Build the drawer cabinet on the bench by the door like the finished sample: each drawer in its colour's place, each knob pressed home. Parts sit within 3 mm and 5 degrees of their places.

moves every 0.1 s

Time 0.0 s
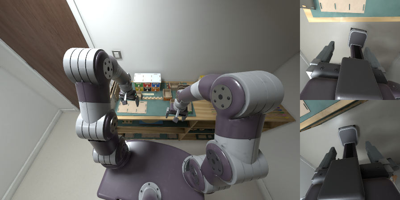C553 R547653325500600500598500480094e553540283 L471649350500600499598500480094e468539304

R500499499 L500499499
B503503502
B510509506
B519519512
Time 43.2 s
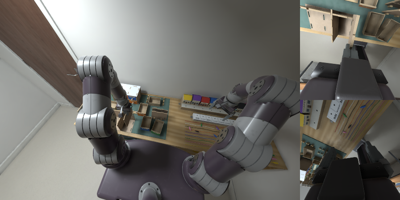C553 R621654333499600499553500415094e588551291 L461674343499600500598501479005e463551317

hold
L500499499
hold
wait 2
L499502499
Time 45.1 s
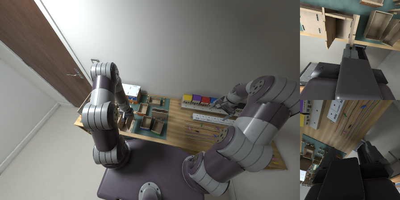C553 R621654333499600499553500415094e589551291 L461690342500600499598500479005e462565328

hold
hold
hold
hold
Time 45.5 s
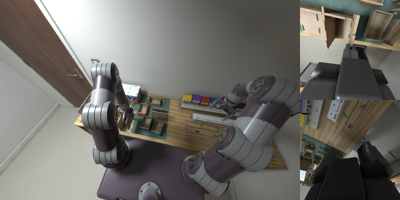C553 R621654333499600500553500415094e588551291 L461690343500600499598500479005e462565329

hold
L500498500
hold
hold
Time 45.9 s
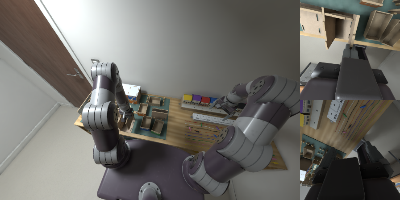C553 R621654333499600499553500415094e588551291 L461690343500600499598500479005e462565329

hold
L499502499
L499505499
L500506499
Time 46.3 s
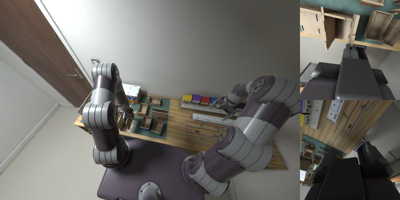C553 R621654333499600499553500415094e588551291 L461692343500600499598500479005e462566329

L500506500
hold
hold
L499499499501500500500
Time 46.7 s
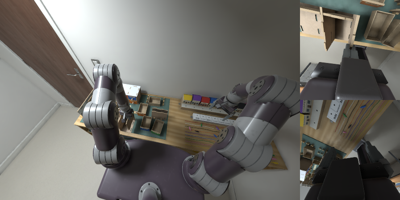C553 R621654333499600499553500415094e588551291 L461693343500600499598500479005e462567330

hold
hold
L500516499
Re500500501 L500531499e500530512
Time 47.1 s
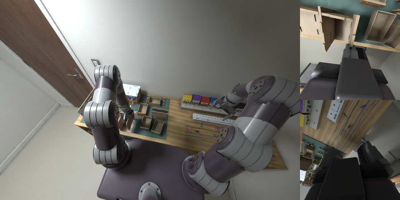C553 R621654333499600500553500415094e588551291 L461698343500600499598500479005e462569332

Re500499501 L500535499e500534508
Re500499501 L499528499e501529503
Re500499501 L499519499e501520500
L500511499e501512501
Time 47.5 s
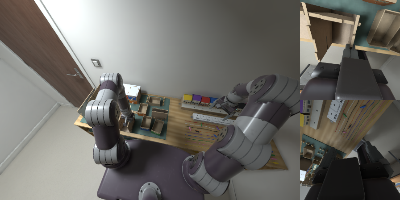C553 R621654333499600499553500415094e589550291 L461708343500600499598500479005e462581334

Le501505501
hold
hold
L499500499
Re500500501 L499500499500500500513e501502495
